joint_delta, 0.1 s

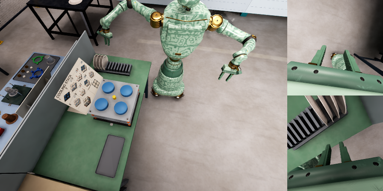R joints 84 131 -98 91 124 -69 -3, 117 -723 183, 25 -10 -96, -40 -92 -1, 24. L joints 60 70 -48 113 111 -104 67, 468 351 217, 24 -11 -96, -8 -99 9, 50. Torso joints 340. Base. Camera 1195 -193 1127, -48 -8 -87, -13 99 -2

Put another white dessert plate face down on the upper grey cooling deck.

R500499500500500500500500 L501498499499500498501500 B467476556
